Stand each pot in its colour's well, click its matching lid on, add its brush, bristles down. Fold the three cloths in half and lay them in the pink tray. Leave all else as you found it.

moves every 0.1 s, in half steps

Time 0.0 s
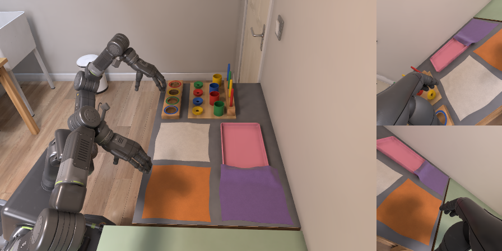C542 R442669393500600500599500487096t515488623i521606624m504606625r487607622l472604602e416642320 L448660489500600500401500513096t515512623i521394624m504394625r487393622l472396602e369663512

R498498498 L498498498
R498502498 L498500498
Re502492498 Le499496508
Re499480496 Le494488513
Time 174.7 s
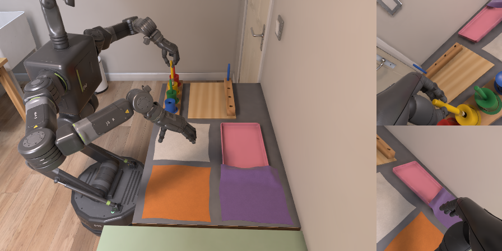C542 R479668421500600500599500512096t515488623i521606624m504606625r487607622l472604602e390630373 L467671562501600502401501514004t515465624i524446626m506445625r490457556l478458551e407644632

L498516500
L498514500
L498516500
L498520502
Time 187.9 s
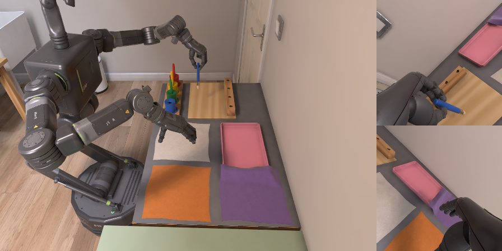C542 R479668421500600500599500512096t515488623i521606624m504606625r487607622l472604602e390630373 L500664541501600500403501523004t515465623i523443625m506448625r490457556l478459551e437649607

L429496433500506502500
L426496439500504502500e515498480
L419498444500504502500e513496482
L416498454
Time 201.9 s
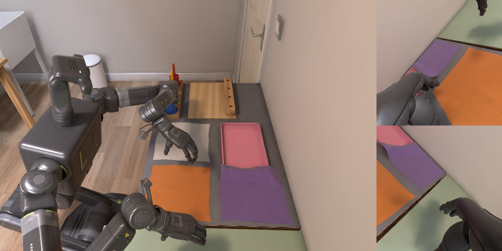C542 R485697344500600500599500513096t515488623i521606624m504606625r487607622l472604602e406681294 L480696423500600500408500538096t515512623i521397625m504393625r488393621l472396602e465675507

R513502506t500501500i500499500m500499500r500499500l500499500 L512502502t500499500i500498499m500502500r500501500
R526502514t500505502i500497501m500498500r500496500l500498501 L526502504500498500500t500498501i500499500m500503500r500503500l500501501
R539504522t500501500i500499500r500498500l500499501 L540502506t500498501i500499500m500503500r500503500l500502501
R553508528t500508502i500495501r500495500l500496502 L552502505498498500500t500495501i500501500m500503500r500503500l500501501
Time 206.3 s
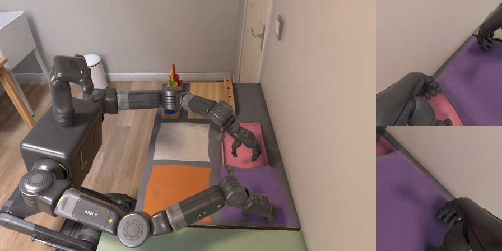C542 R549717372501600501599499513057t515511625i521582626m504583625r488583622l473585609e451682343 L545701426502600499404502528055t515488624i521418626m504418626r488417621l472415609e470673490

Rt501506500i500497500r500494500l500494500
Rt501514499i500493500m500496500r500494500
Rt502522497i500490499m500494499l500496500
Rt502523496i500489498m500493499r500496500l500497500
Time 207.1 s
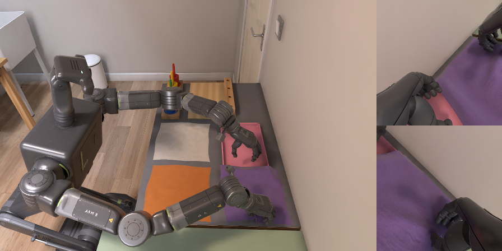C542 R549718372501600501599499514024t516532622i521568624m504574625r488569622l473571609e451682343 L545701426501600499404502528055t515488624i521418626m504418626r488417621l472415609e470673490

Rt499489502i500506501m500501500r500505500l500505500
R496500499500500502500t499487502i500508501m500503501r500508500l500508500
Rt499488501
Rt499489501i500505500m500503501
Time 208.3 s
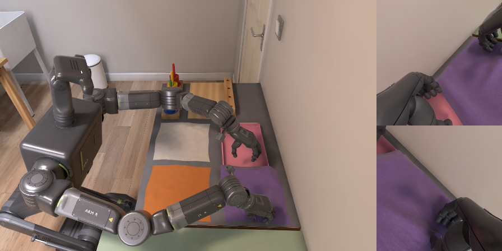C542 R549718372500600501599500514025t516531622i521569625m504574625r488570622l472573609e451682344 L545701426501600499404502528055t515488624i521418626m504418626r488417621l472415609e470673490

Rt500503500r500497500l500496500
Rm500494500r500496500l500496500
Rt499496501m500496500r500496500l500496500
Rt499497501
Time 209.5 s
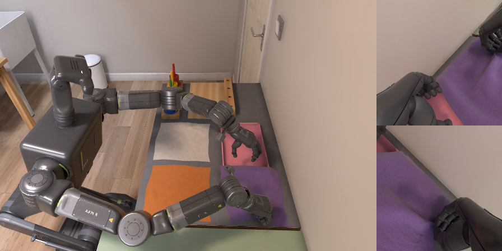C542 R549718372500600501599500514000t516545620i520560623m504560623r488562622l472563610e451682343 L545701426502600499404502528055t515488624i521418626m504418626r488417621l472415609e470673490

Rt502514494i500490497m501496499r500497500l500497500
Rt502513494m501496499r500497500l500497500
Rt502516492i499488496m500495498r500497500
Rt502516493
Rt502518491i499486495m500495498r500497499
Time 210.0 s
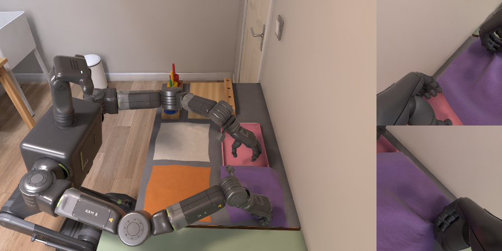C542 R549718372500600501599500514000t516545620i521560624m504558623r488559622l472559609e451682343 L545701426502600499404502528055t515488624i521418626m504418626r488417621l472415609e470673490

Rt502519491l501499500
Ri500485495m501494498
Rr500498500l500499500
Rt502520491m500494498l500499500
Rt502520490i499484494m500494498r500498500l500499500
Rm500493497l500498500
Rt502521489i499483494r500497500
R498500500
R498498500
R498494500i499482493m500493497
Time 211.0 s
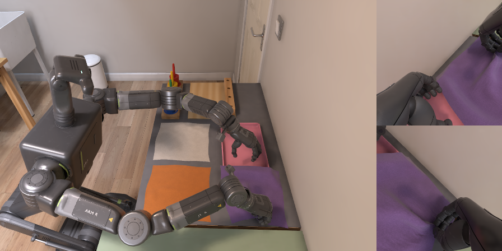C542 R549718372500600501599500514000t517545621i521560625m504557624r487556623l472556609e451682344 L545701426502600499404502528055t515488624i521418626m504418626r488417621l472415609e470673490

R496490497l500499500
R497486495t502522489
R495484489m501492497
R494486485
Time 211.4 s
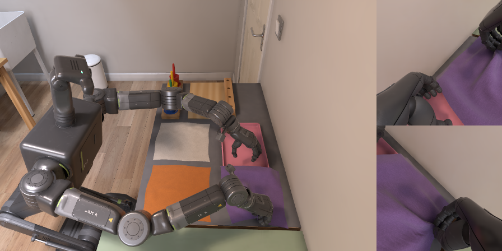C542 R549716371500600501599500514000t517545621i522560625m504557625r487554622l472555609e451681343 L545701426501600499404502528055t515488624i521418626m504418626r488417621l472415609e470673490

R496490485r500498499
R497494494
hold
hold
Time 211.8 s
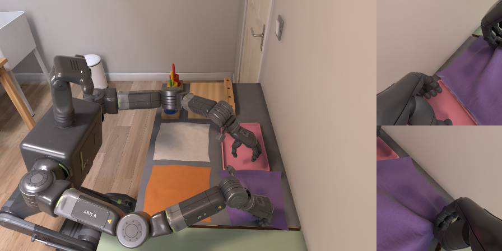C542 R548714369500600501599500514000t517545621i522560625m505556625r487553622l472555609e451681342 L545701426502600499404502528055t515488624i521418626m504418626r488417621l472415609e470673490

hold
hold
hold
R497498494 L499500494
R496498487 L500502486
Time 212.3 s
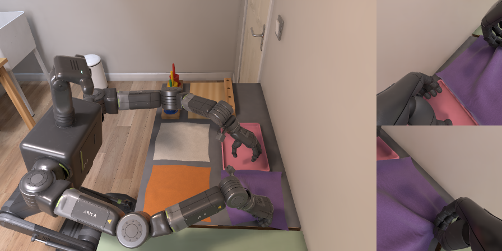C542 R548715369500600501599500514000t517545621i522560625m505556625r487553621l472555609e451681342 L545701425502600499404502528055t515488624i521418626m504418626r488417621l472415609e470673490

R495498479 L499506476
R493500475e496496487 L500508472
R492500473e494496485 L502508472
R494498473 L502508470
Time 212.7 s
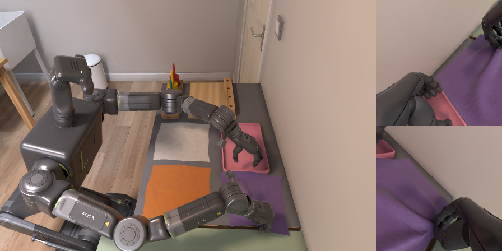C542 R548715364500600501599500514000t517545621i522560625m505556625r487553621l472555609e449681338 L546703421501600499404501528055t515488624i521418626m504418626r488417621l472415609e470673485

R493498475 L500508470
R493500475 L500508470
R493500477 L500506472
R493500477 L502506474
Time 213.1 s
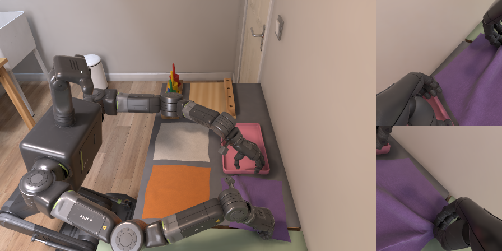C542 R547715358500600501599500514000t517545621i522560625m505556625r487553621l472555609e448681335 L547705413501600499404501528055t515488624i521418626m504418626r488417621l472415609e471673479

R496498485 L500504484
hold
hold
hold
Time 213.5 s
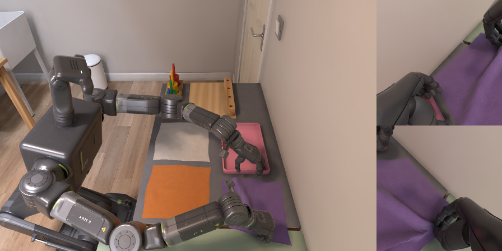C542 R547716356500600501599500514000t517545621i522560625m505556625r487553621l472555609e447681334 L547706411501600499404502528055t515488624i521418626m504418626r488417621l472415609e471673476

R496496501
hold
L498500498l500501500
L501508494500502500500
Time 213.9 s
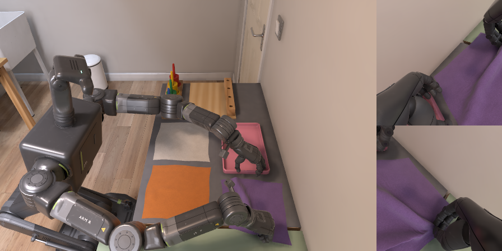C542 R547715356500600501599500514000t517545621i522560625m505556625r487553621l472555609e447681334 L547706411502600499404502528055t515488624i521418626m504418626r488417621l472415609e470673476

L506516489500504500500t500499500i500501500m500501500r500501500l500501500
L508520485500506500500
L506522485500506500500t500498500r500502500l500501500
L506522485500506500500t500493499i500503499m500502499
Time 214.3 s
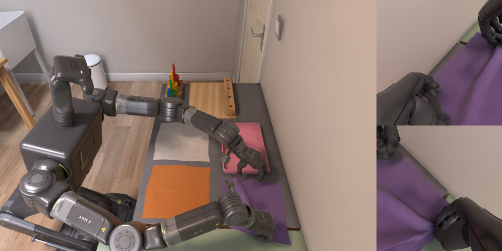C542 R547716356500600501599500514000t517545621i522560625m505556625r487553621l472555609e447681334 L549710408501600500405501531054t515487624i521419626m504418626r488418621l472416609e470674472

L506524487500506500500t500498500i500501500
L503524490t500501500m500501500
L501522496500502500500i500499500
L498518500
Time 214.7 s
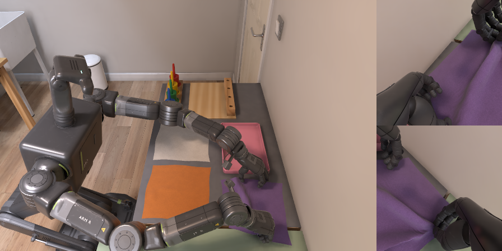C542 R547716356500600501599500514000t517545621i522560625m505556625r487553621l472555609e447681334 L550716405501600500406501534051t515486624i521420626m504420625r488419621l472417609e469676468

L498512502
hold
hold
hold
Lt500497500i500501500m500501500r500505500l500504500
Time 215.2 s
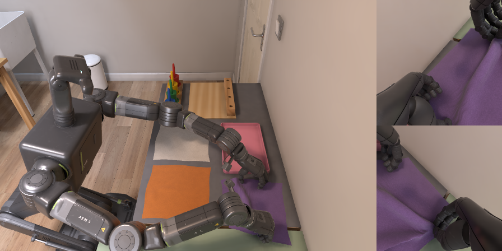C542 R546716356500600501599500514000t517545621i522560625m505556625r487553621l472555609e447681334 L550717405501600500406501534052t515487624i521420625m504420625r488419621l472417609e469677468

Lt500491500i500505500m500502500r500506500l500506500
L498502502t501485498i500507499m500504499
Lt501484498i500507499m500505499r500503500l500504500
Lt501482497i500508499m500507499r500504500l500504500
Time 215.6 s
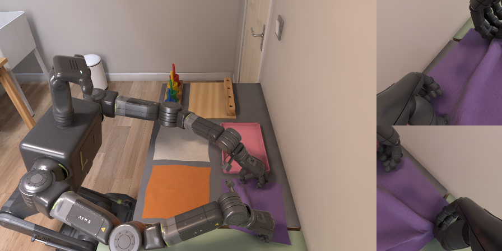C542 R546716356500600501599500514000t517545621i522560625m505556625r487553621l472555609e447681334 L550718405501600500406501534040t515479624i521425625m504422625r488425621l472423609e469677468

Lt501491499i500505500r500505500l500504500
Lt500499500m500506500r500505500l500505500
Lt499503501r499504500
Lt499505501i500500501m500502500r499501500l500501500
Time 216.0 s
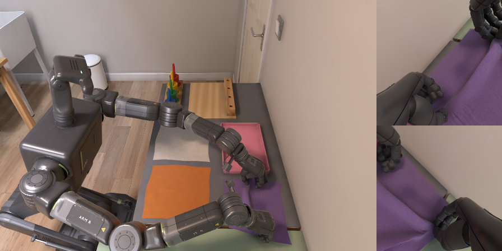C542 R547716356500600501599500514000t517545621i522560625m505556625r487553621l472555609e447681334 L551718405501600500406501534026t516469623i521431625m504426625r488431621l472429609e469677468

Lt499508502i500497501m500501501r500497500l500497500
Lt499510502i500495501m500499501r500494500l501494500
Lt500509501
Lt500508501i500496500
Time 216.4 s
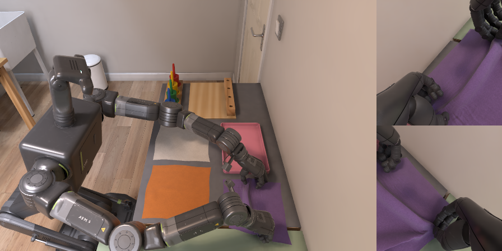C542 R546716356500600501599500514000t517545621i522560625m505556625r487553621l472555609e447681334 L550717405501600499406501534034t515476624i521427626m504426625r487426621l473424610e469677468

Lt500508500
Lt500508500i500497500
Lt500506501i500501500m500501500r500502500l500502500
Lt500497500r500505500l500503500
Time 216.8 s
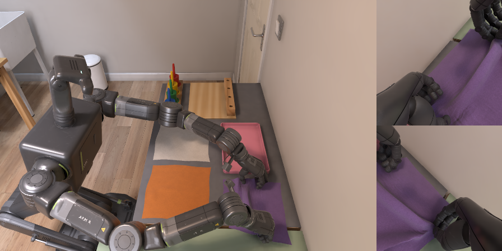C542 R546716356500600501599500514000t517545621i522560625m505556625r487553621l472555609e447681334 L550717405501600500406501534041t515481624i521425625m504426625r487426621l473424610e469677468

Lt501488498i500505499m500503499r500506500l500506500
Lt501482497i500508499m500504499
L497500504t502479495i500510498m500506498
Lt501482495i500511498m500507499r500502500l500502500
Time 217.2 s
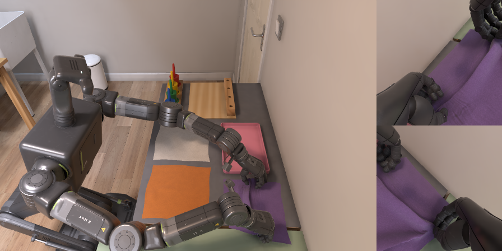C542 R547716356500600501599500514000t517545621i522560625m505556625r487553621l472555609e447681334 L551718405501600500406501534019t516465622i521431625m504430624r487431621l473429610e469677468

Lt501490497i500509498m500506499r500503500l500503500
Lt500498500r500504500l500504500
Lt499503502i500502500m500502500r500504500l500504500
Lt499504503m500501501r500504500l500504500
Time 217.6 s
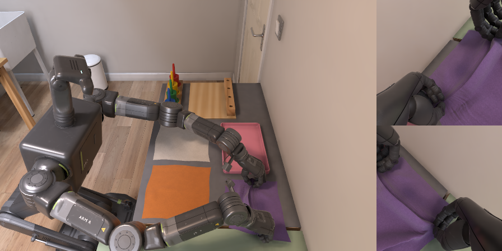C542 R547715356500600501599500514000t517545621i522560625m505556625r487553621l472555609e447681334 L550718405501600500406501534004t517456619i521438623m504435623r487435621l473433610e469677468

Lt500502502m500502501
Lt500498500i500503500m500503500r500503500l500503500
Lt500495498i500504499m500504499l500503500
R498498502 Lt500495498i500505499r500503500
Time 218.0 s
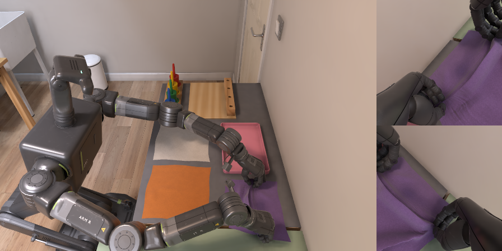C542 R547716356500600501599500514000t517545621i522560625m505556625r487553621l472555609e447681334 L550718405501600500406501534004t516458621i521440624m504438624r487440621l472438610e469677468

Lt501493497i499505499m500504499l500502500
Lt501487495i499508498m501505499
Lt502484493i499510497m501506499
Lt502482492i500512496m501507498r500501500l500501500
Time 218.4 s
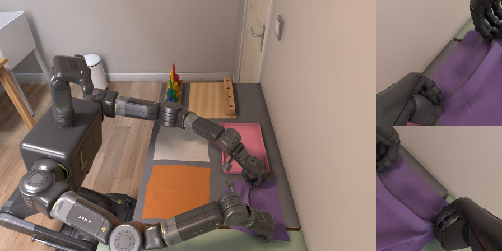C542 R547716356500600501599500514000t517545621i522560625m505556625r487553621l472555609e447681334 L550717405501600500406501534000t516454620i520440624m504439625r487441621l472439610e469677468

Lt502482491i500513495m500508497r500502500l500502500
Lt502482491i500514495m500509497
Li499515495r500502500l500502500
Lt502482491
Lt502481490i499516494m500509496r500502500l500502500
Lt502480490m500509496
hold
Lm501509496r500501500
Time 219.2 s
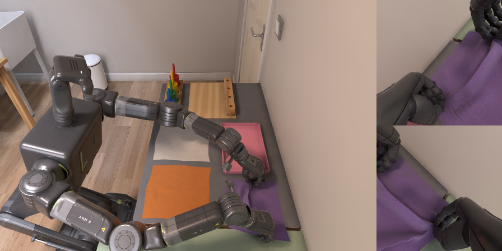C542 R547716356500600501599500514000t517545621i522560625m505556625r487553621l472555609e447681334 L550717405501600500406501534000t517454621i522440625m503440625r487445621l472443610e469677468

Lm501510496l500501500
R498496502 Li498517493
R498490502 L498494502
R498484502 L496484501
R498478502 L497474504t503479489
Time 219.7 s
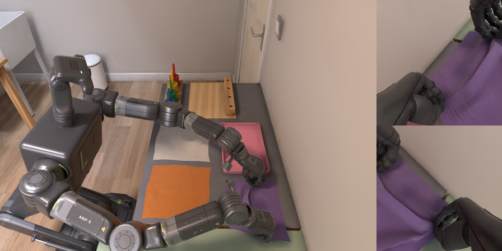C542 R547714356500600501599500514000t517545621i522560625m505556625r487553621l472555609e448681334 L550716405501600500406501534000t516454621i520440625m504442625r487446621l472444610e469676468

R498474502 L497468504r500501500
R498472502 L498466502
R496474501 L496466501
R498476502 L496470501e501478494
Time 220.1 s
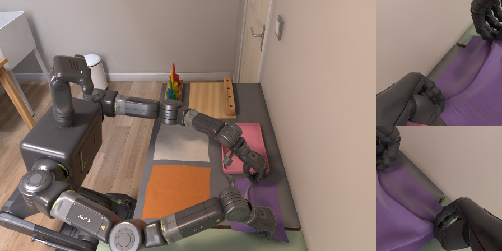C542 R547709356500600501599500514000t517545621i522560625m505556625r487553621l472555609e448678334 L550710405501600500406501534000t516453621i520440625m504442625r487447621l472444610e470673467

R498480502 L498476502
R498488502 L498484502
L496494501
hold
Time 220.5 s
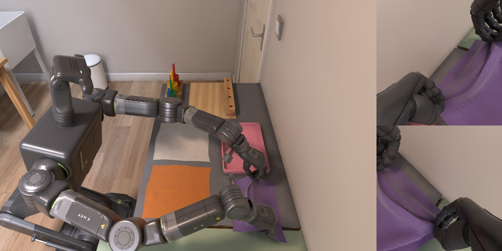C542 R547707356500600501599500514000t517545621i522560625m505556625r487553621l472555609e448677335 L550707405501600500406501534000t516453621i520440625m504442625r487447621l472444610e470671467

hold
hold
hold
hold
L497498504
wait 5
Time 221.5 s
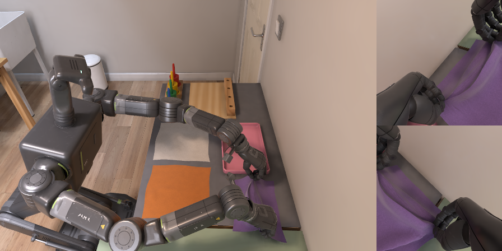C542 R547707356500600501599500514000t517545621i522560625m505556625r487553621l472555609e448677335 L550707405501600500406501534000t516453621i520440625m504442625r487447621l472444610e470671468

R496486501501500496500 L495486503499500496500
R494472501501500492500 L494472503497498494500
R494458501499500490500 L493458505497498490500
R494452501500500488500 L493450505496498487500
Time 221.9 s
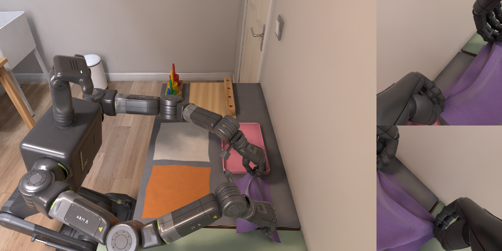C542 R546702356505600501599495514000t517545621i522560625m505556625r487553621l472555609e447677332 L550702406505600498406505534000t516453621i520440625m504442625r487447621l472444610e470670471

R494448503502500486500 L493448505496498487500
R491450505504500484500 L491450505494498487500
R491452505502500484500 L491452507494498485500
R489454507502500484500 L488456510494498485500
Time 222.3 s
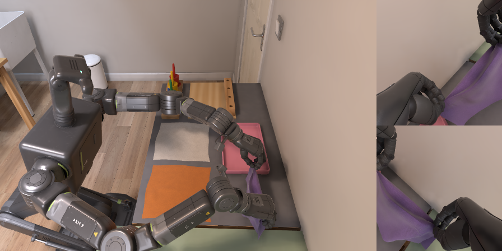C542 R546692356516599503598484513000t517546621i522560625m505556625r487553621l472555609e445676328 L549692406516599495407517532000t516453621i520440625m504442625r487447621l472444610e471668477

R489454509502500482500e489498478 L488456512494498485500
R488456510502500482500 L488458512494498483500e500492530
R489458509502500482500 L486458510496498483500
R489458509502498482500 L486456512494498483500
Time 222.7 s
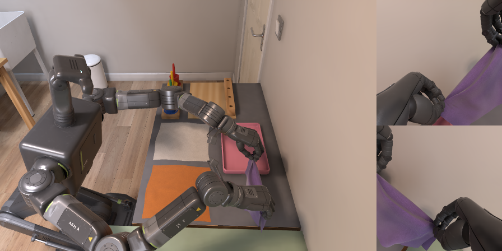C542 R544683358529596504595471513000t517546621i522560625m505557625r487553621l472555609e442676323 L547683408528596491409529529000t516453621i520440625m504442625r487447621l472444610e471667484

R489466509502498486500t502522489i498481493 L488464510496498485500
R491470507502500488500 L491472509495498489500
R495482503m500492496l500499500 L495482505497498494500
Rm500491496 Li500518493
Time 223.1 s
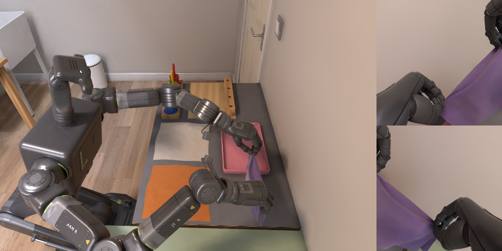C542 R543677359536593505592463513000t517546621i522561626m504557625r487553621l472555609e440677321 L546677410536593489411538527000t516453621i520440625m504442625r487447621l472444610e470667488

R497496504i498480492r500499500
Rt502523488 L498498502
R498496502500500498500 Lt502485492l500501500
hold
